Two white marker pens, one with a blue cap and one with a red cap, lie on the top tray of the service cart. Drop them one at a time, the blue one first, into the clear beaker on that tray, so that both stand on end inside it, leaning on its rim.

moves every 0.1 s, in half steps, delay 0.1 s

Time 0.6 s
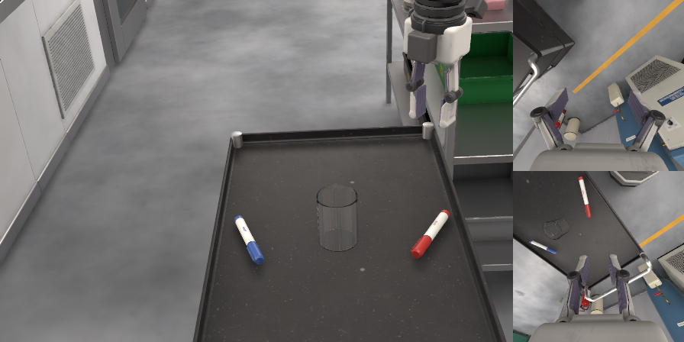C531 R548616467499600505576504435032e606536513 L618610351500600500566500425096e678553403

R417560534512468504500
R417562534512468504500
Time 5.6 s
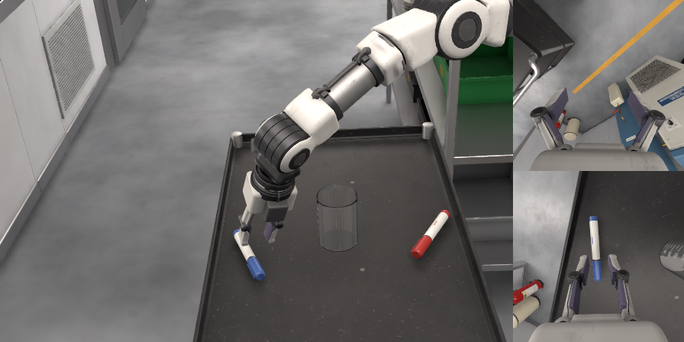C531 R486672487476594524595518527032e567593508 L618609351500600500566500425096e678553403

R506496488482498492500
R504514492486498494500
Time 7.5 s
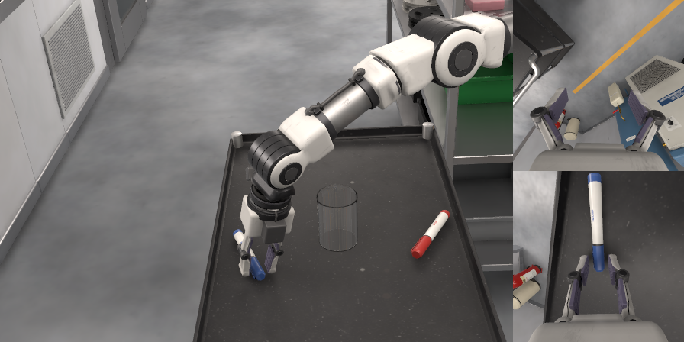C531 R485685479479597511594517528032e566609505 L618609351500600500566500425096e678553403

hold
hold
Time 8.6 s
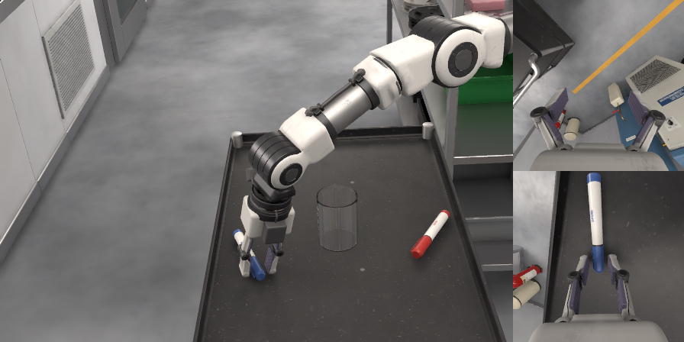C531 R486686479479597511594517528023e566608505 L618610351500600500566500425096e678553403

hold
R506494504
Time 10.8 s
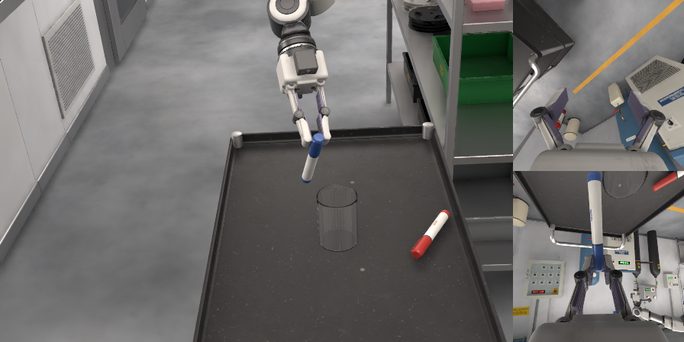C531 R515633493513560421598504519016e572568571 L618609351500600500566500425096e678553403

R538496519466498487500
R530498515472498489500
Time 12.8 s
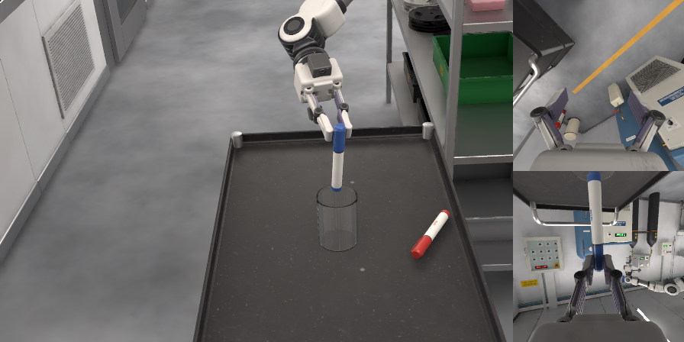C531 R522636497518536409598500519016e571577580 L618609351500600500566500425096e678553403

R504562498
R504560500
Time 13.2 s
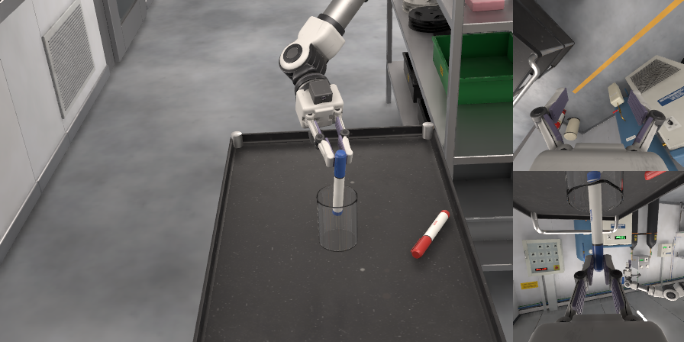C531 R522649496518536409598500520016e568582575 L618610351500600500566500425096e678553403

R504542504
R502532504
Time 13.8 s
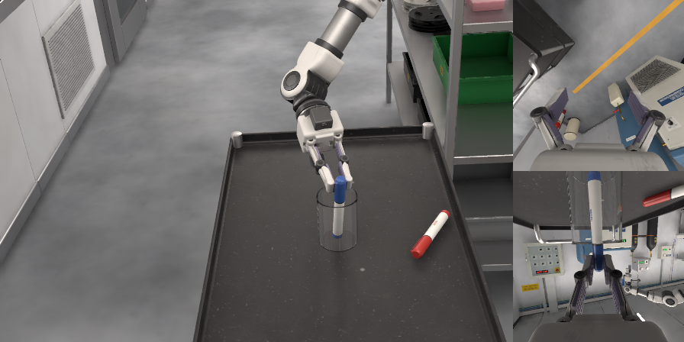C531 R521659497518536409598500519016e565586572 L618610351500600500566500425096e678553403

hold
hold
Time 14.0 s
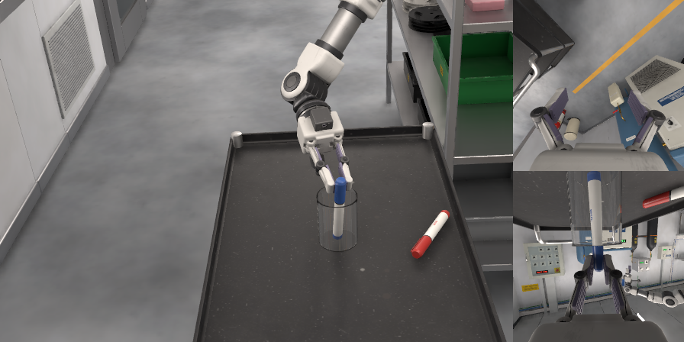C531 R521659497518536409598500519016e565586572 L618609351500600500566500425096e678553403

R504496500500500500521
hold
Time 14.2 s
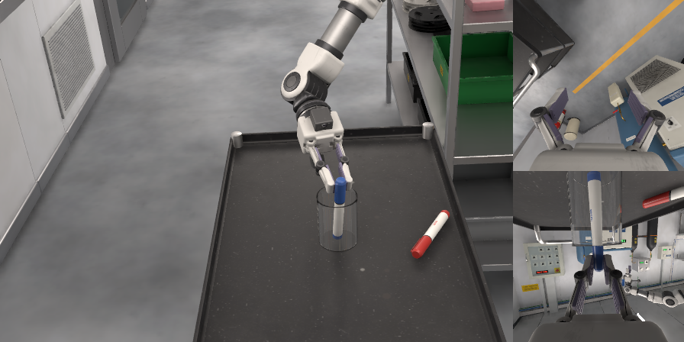C531 R521659497518536409598500519020e565586572 L618610351500600500566500425096e678553403

hold
hold
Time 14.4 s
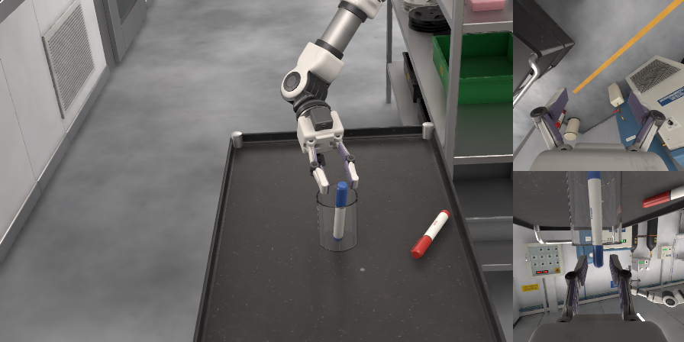C531 R521659497518536409598500519038e565586572 L618610351500600500566500425096e678553403

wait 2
R502488506
R504474514502500500500
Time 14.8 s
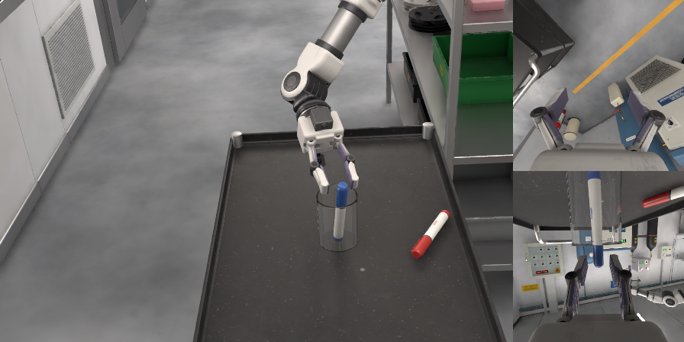C531 R521659497518536409598500519037e565586573 L618610351500600500566500425096e678553403

R508460522506502498500
R515454524514504496500
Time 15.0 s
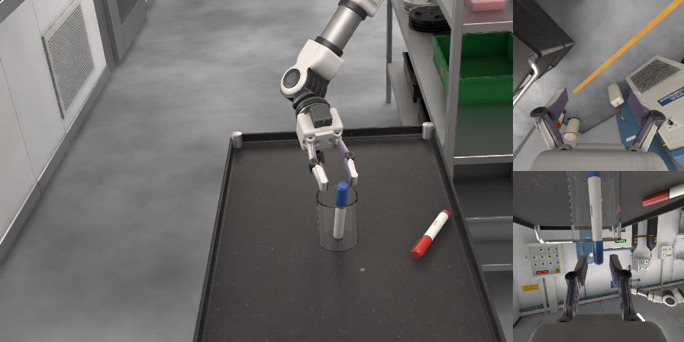C531 R521656499518537409598499519037e567585577 L618610351500600500566500425096e678553403

R520460516524508497500
R522474506530512495500
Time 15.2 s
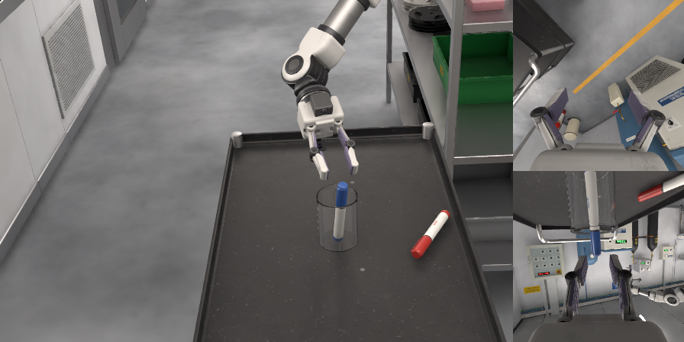C531 R523652502517542411598497517037e571582584 L618609351500600500566500425096e678553403

R522484498534514493500
R524488495536514493500
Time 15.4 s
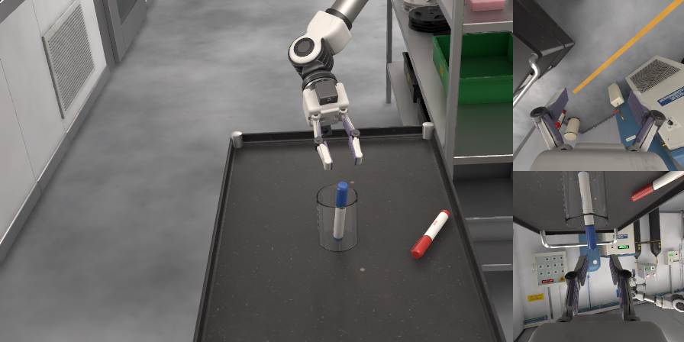C531 R525650502514552415599493512037e574580587 L618609351500600500566500425096e678553403

R526492493536514493500
R530494493534512493503
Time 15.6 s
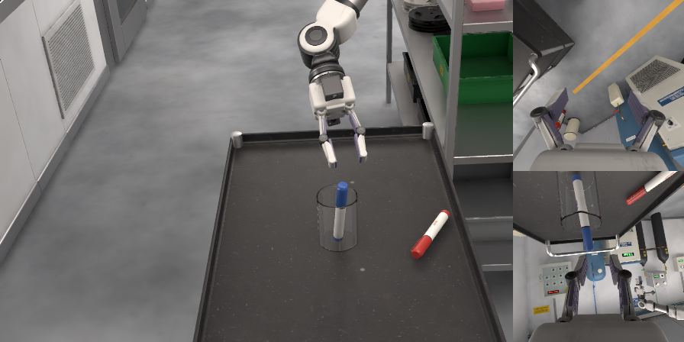C531 R527649501511562422599489505037e575576587 L618610351500600500566500425096e678553403

R532496491534512493500
R534498489536514495500
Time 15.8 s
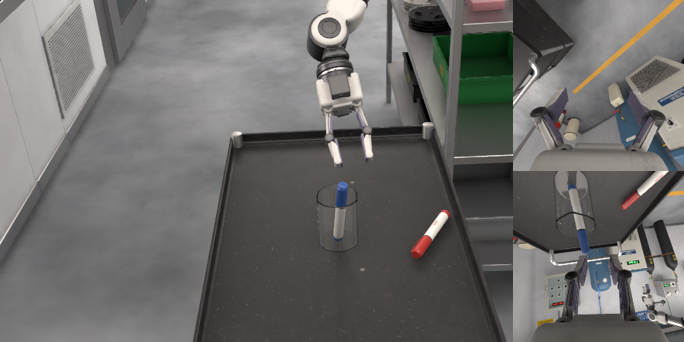C531 R530649500509571430599487500041e577571584 L618610351500600500566500425096e678553403

R536502485536514495500
R538506483536514493500
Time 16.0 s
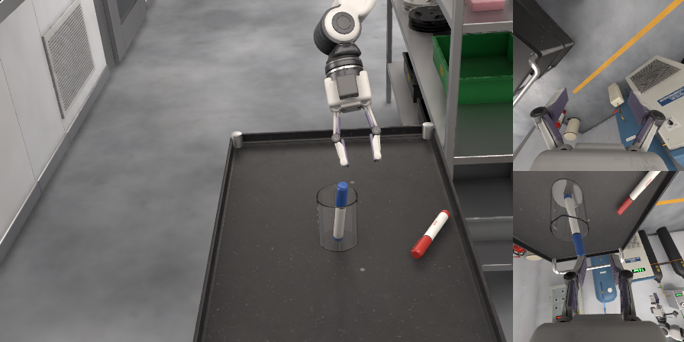C531 R533649499507579439599485493040e578565579 L618609351500600500566500425096e678553403

R538510483534514493500
R536510481534514493500
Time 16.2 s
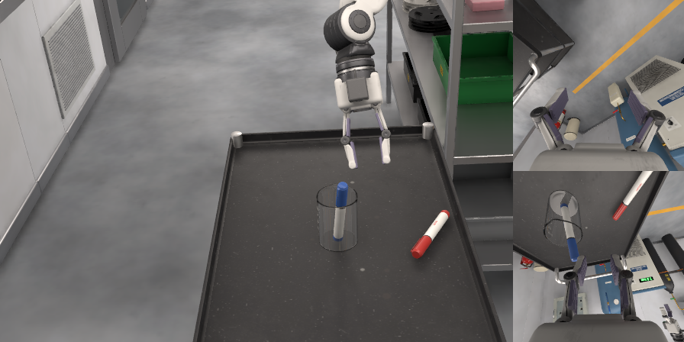C531 R536650497506586449598484486040e578559572 L618610351500600500566500425096e678553403

R538512481534514493500
R538516481534514493500
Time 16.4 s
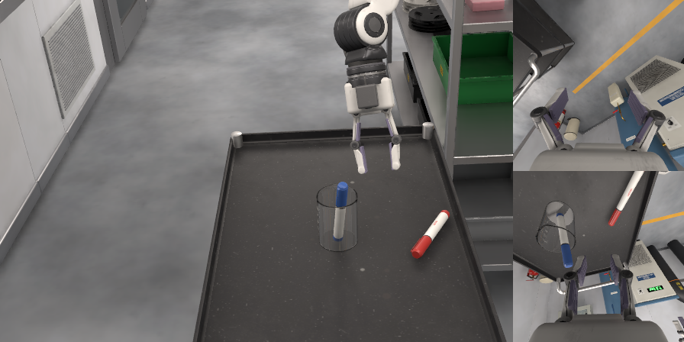C531 R540651494506591460596484479040e580554562 L618610351500600500566500425096e678553403

R538518481534514493500
R536520481536514493500
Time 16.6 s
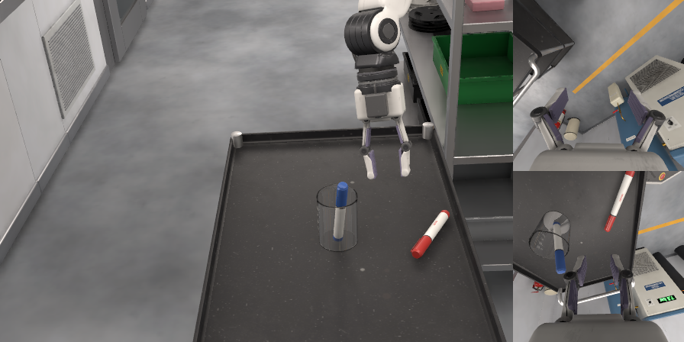C531 R543653492507596471595485472040e581550551 L618610351500600500566500425096e678553403

R534524481534512493500
R530526481534514493500
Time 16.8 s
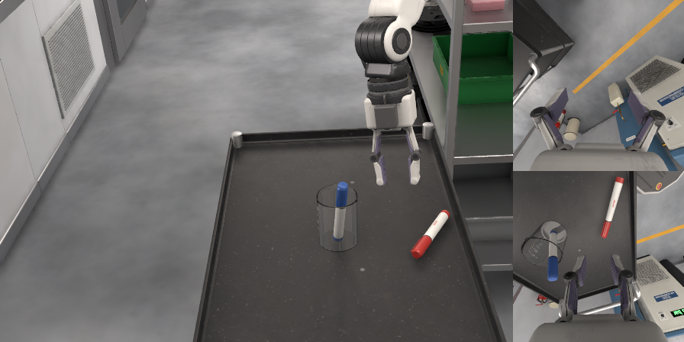C531 R547656490508598484593486465040e583548539 L618610351500600500566500425096e678553403

R528530485534514493500
R526532487534514493500
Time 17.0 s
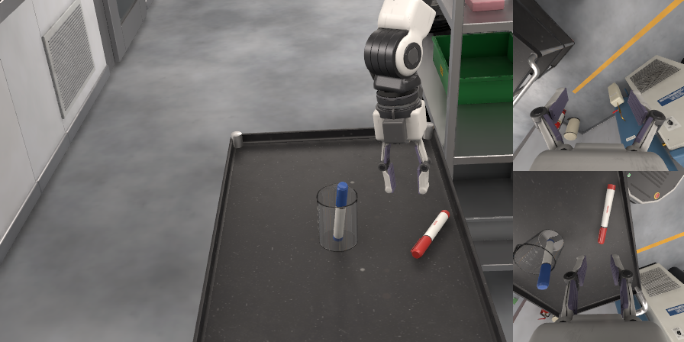C531 R550659488511599496590489459040e584549527 L618610351500600500566500425096e678553403

R522534490532512495500
R518536492532512495500
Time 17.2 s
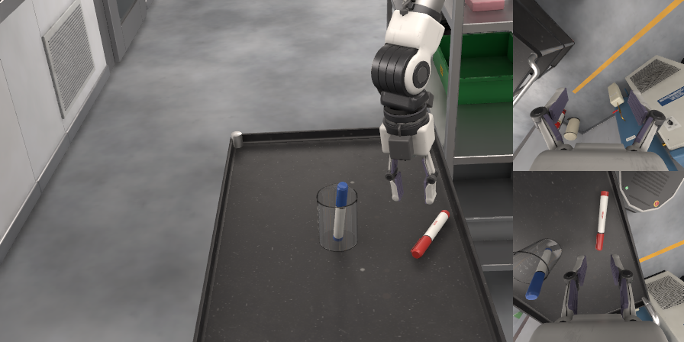C531 R552662487513599507588492453040e585552518 L618610351500600500566500425096e678553403

R514534496530512495500
R510528498524510495500
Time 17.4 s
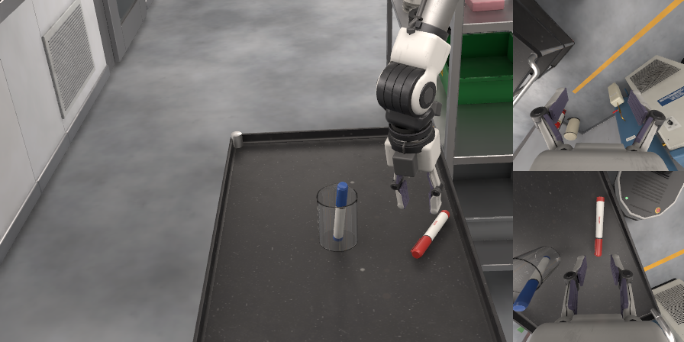C531 R554666486516597518586496449040e585556510 L618610351500600500566500425096e678553403

R506520502516508496500
R504512502510504498500
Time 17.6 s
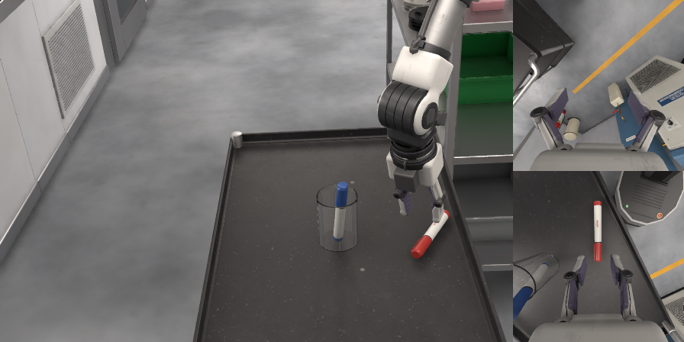C531 R554669486518595526584499446040e584559506 L618610351500600500566500425096e678553403

R502504502
R502500502502500500500
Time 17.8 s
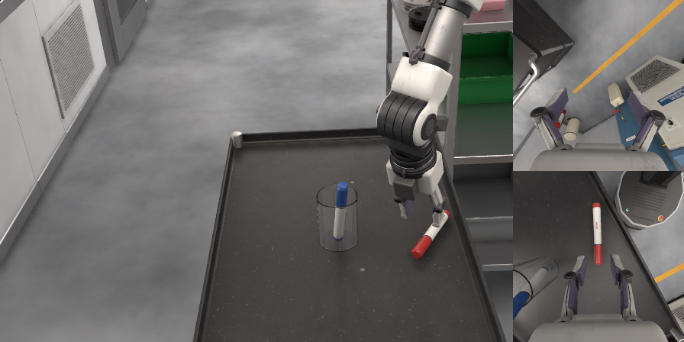C531 R554670486519594528583500445041e584560505 L618610351500600500566500425096e678553403

hold
hold
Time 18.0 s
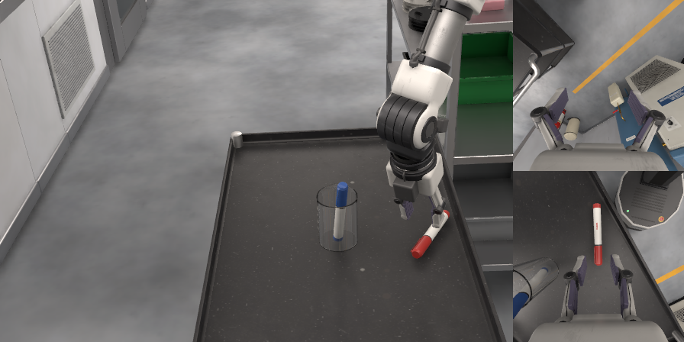C531 R554670486519594529583500444041e584560505 L618610351500600500566500425096e678553403

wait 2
R500500502
hold
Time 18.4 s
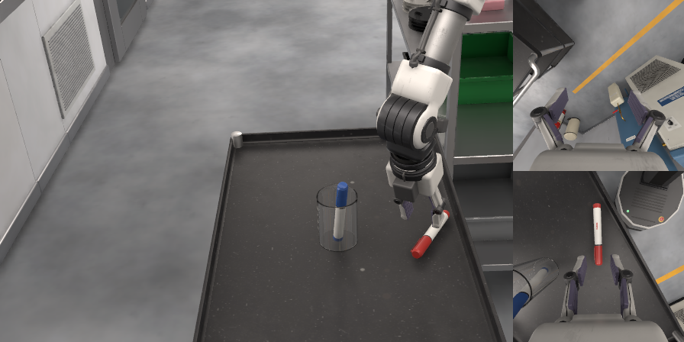C531 R554671486519594529583500444040e584560505 L618610351500600500566500425096e678553403

hold
hold
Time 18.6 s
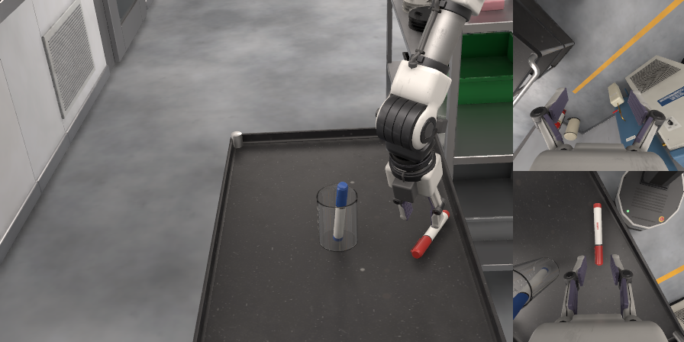C531 R554671486519594529583500444040e584560505 L618610351500600500566500425096e678553403

R500508500
R500522498
R500540496
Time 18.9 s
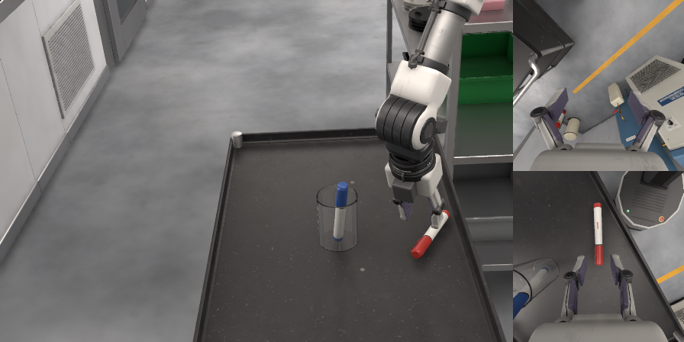C531 R554672486519594529583500444040e583562504 L618610351500600500566500425096e678553403

R498552496
R500552498
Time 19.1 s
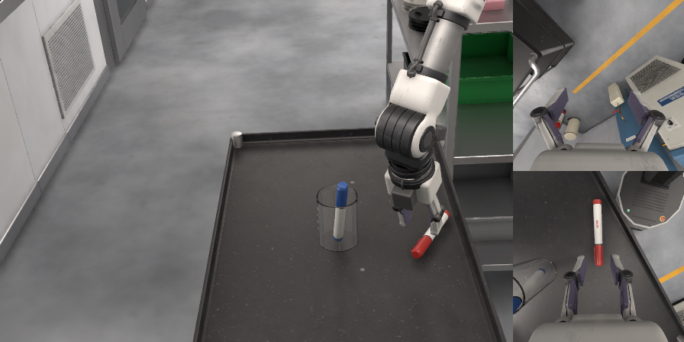C531 R554677485519594529583500444040e581566502 L618610351500600500566500425096e678553403

R502542500
R502528500498500502500
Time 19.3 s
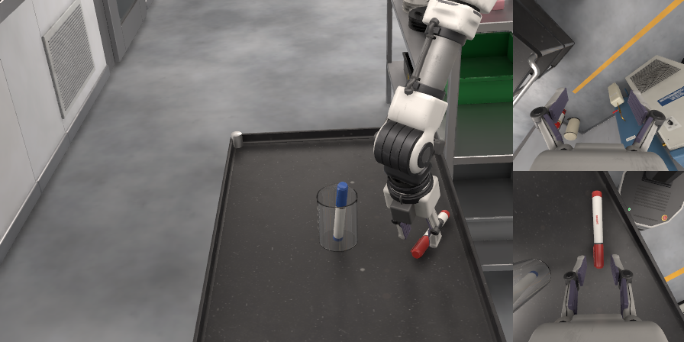C531 R553682485519594529583500444041e580569500 L618610351500600500566500425096e678553403

R502516502
R502506502
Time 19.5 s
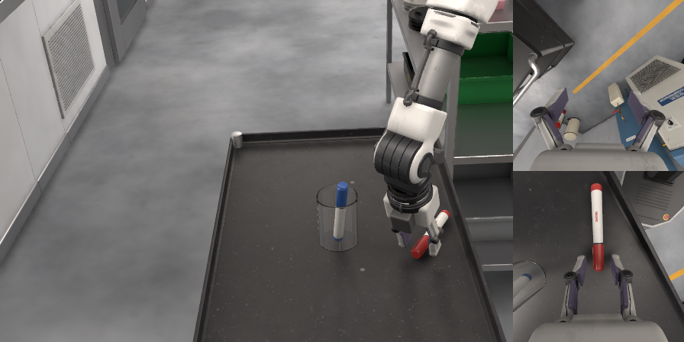C531 R553685485519594528583500444041e580571500 L618610351500600500566500425096e678553403

hold
hold
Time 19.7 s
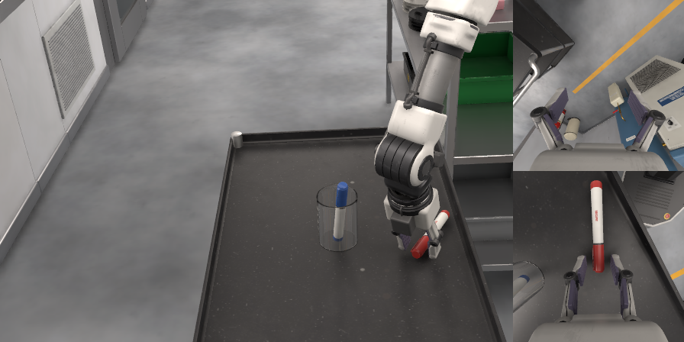C531 R553686485519594528583500444041e579571500 L618610351500600500566500425096e678553403

R502498500500500500460
hold
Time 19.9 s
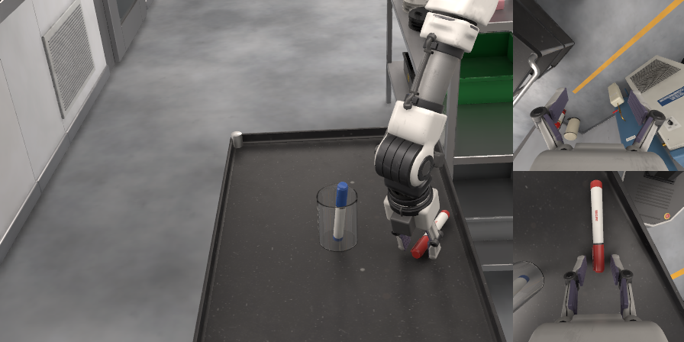C531 R553686485519594528583500444038e579571500 L618610351500600500566500425096e678553403

hold
hold
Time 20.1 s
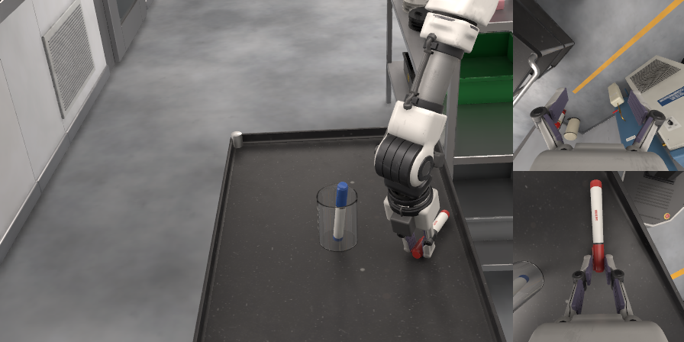C531 R553686485519594528583500444019e580571500 L618610351500600500566500425096e678553403

R502496502
R502486502
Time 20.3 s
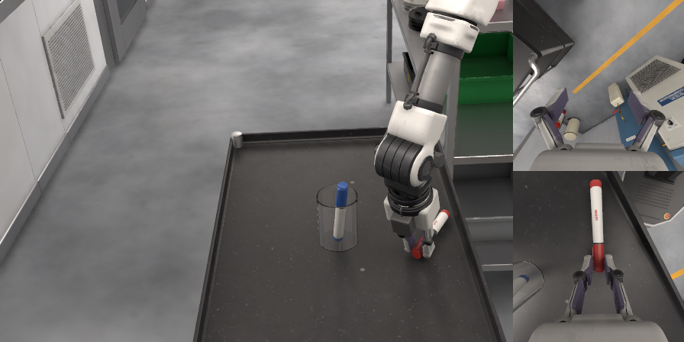C531 R553686485519594528583500444019e580571500 L618610351500600500566500425096e678553403

R500470502498500500500
R498442502494498500500
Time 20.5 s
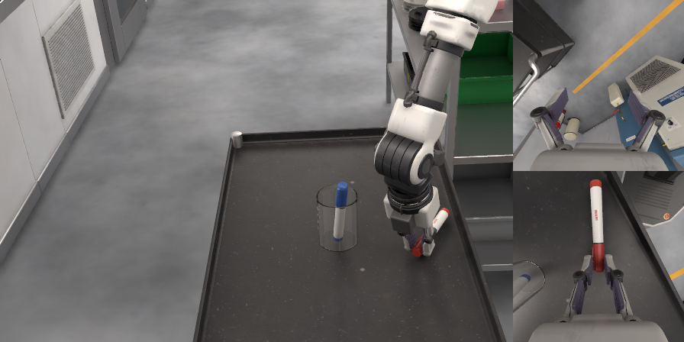C531 R553683485519594528583500444019e580569501 L618610351500600500566500425096e678553403

R496422504486496502500
R490412504476492503500
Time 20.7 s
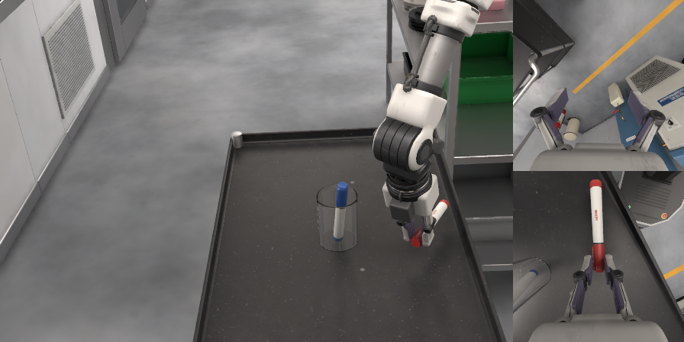C531 R553675485518595524584498446019e582562506 L618610351500600500566500425096e678553403

R486412506470488503500
R482416508468486503500
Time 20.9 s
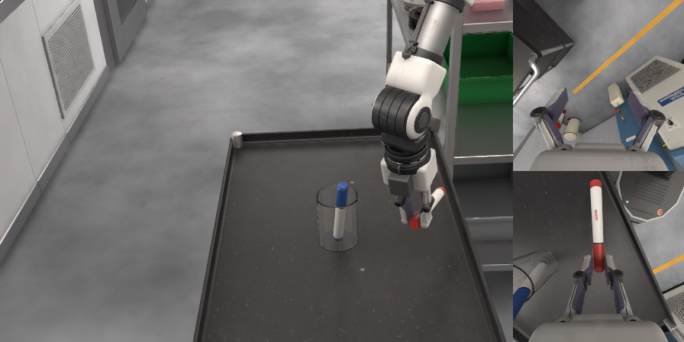C531 R551666486516598514586493450019e583555514 L619609351500600500566500425096e678553403

R478418508466486503500
R478424508466488503500
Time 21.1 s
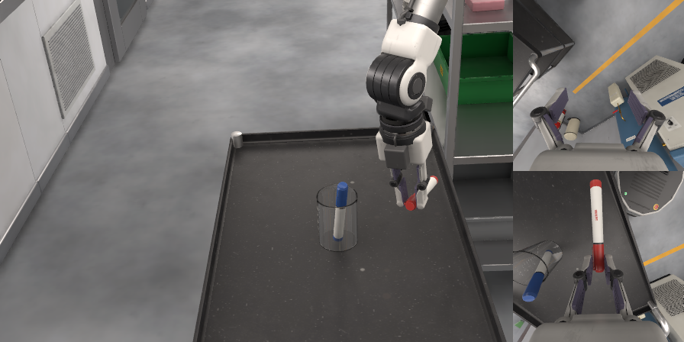C531 R549658486514599502589489455019e584550524 L618609351500600500566500425096e678553403

R474426507466488503500
R472430509464486503500
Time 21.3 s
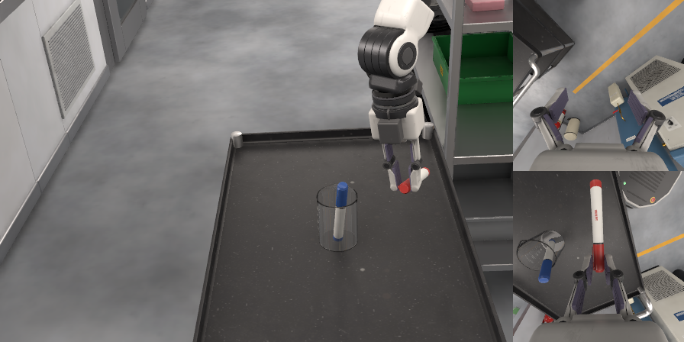C531 R546650487513599490591484461019e585547535 L618610351500600500566500425096e678553403

R472434511466486503500
R470438511466488503500
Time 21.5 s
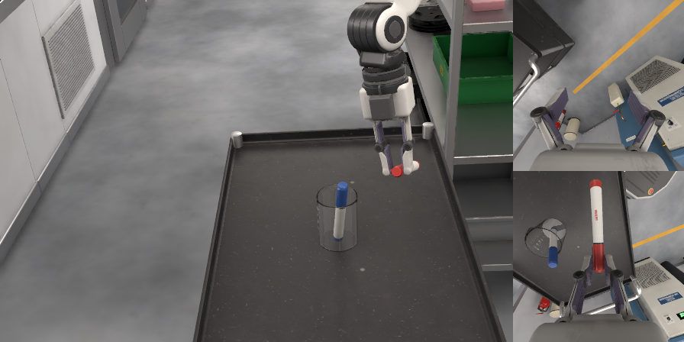C531 R543643488512597478593481468019e584546544 L618610351500600500566500425096e678553403

R468442511466488505500
R466450511464486505500
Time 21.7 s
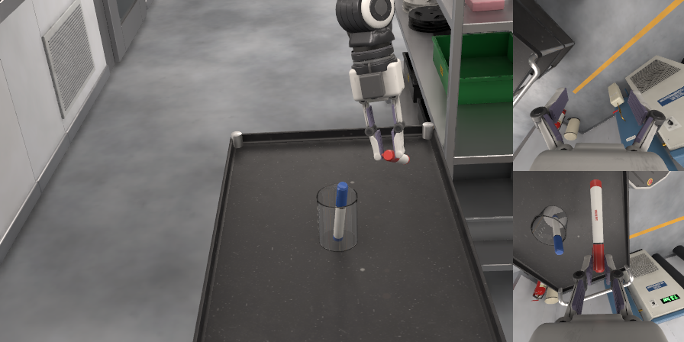C531 R539637489512594467594479475019e584547553 L618609351500600500566500425096e678553403

R466454511464486505500
R466460513466488503500
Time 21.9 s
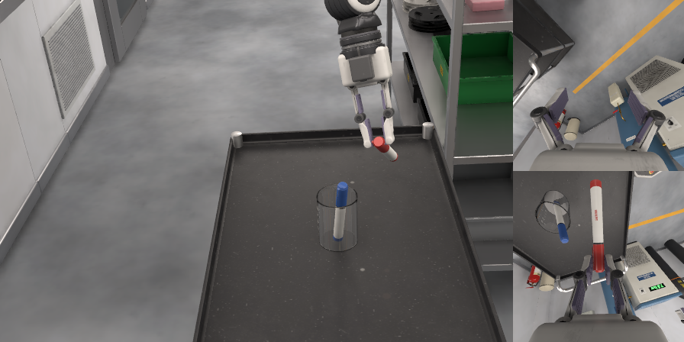C531 R535633491513589455596478483019e583550561 L618610351500600500566500425096e678553403

R466466513466488503500
R466472513464488503500
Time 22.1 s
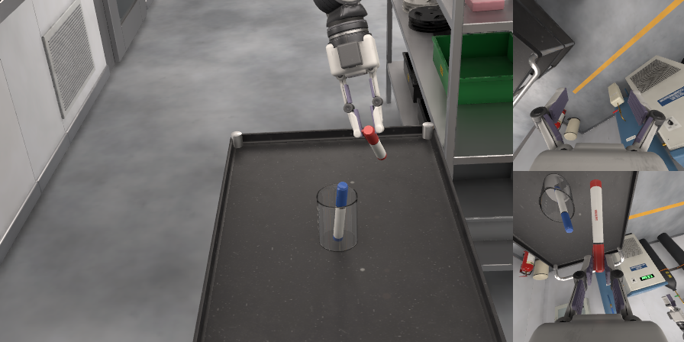C531 R531629492514583446597477490019e581553566 L618609351500600500566500425096e678553403

R468476511464488505500
R468482511466486505500
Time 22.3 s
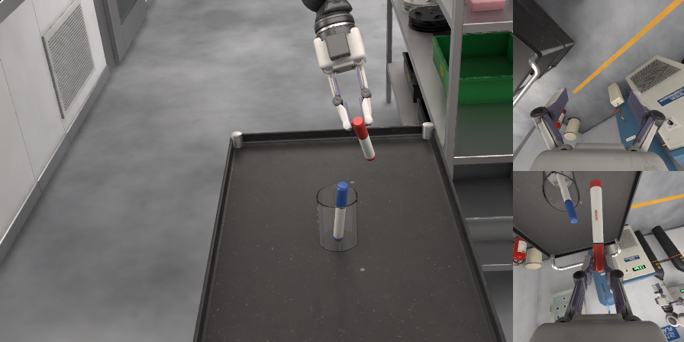C531 R527627493516575436597477497019e580557571 L618610351500600500566500425096e678553403

R470486511466486503500
R470492511466488503500
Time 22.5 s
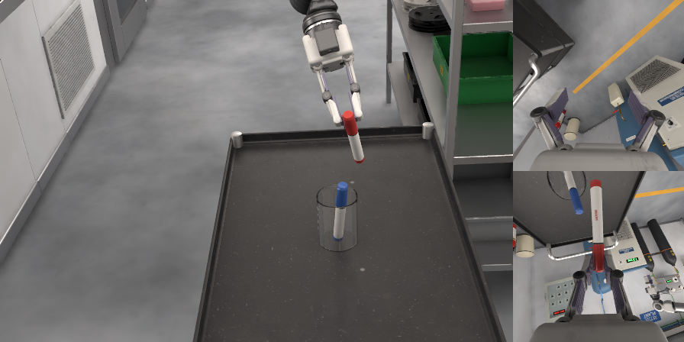C531 R524626495518567428598479505019e577561572 L618609351500600500566500425096e678553403

R472494511466488505500
R476496511468490505500
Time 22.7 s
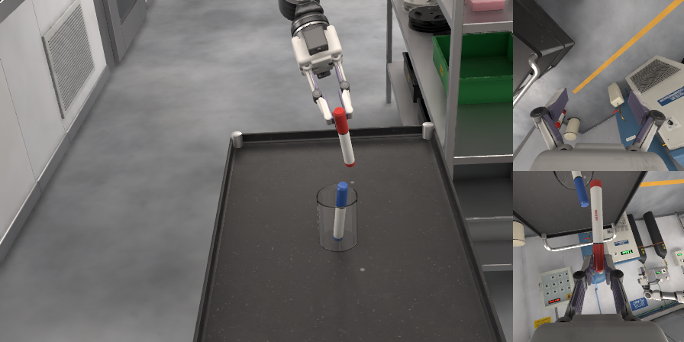C531 R520625496521558421598481512019e575565573 L618610351500600500566500425096e678553403

R482498510474492503500
R490500506482494502500
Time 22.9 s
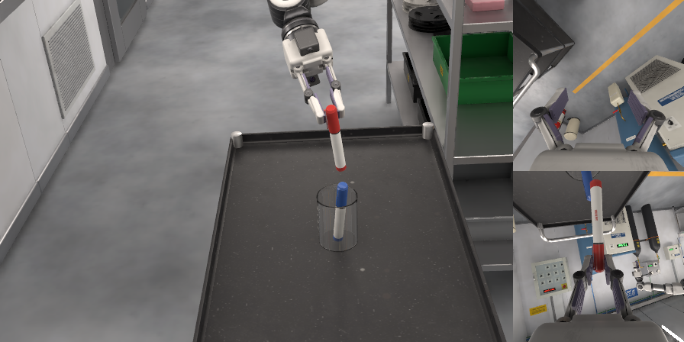C531 R518625497522550417597484517019e573569573 L618610351500600500566500425096e678553403

R498500502490496502500
R502498500
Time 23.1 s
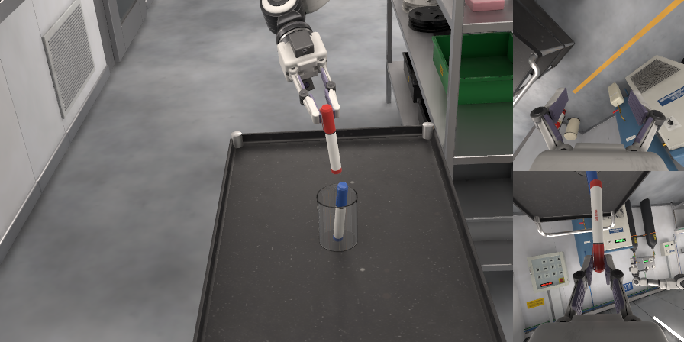C531 R517626497524547415597485519019e572570573 L618610351500600500566500425096e678553403

R504498500498500500500
hold
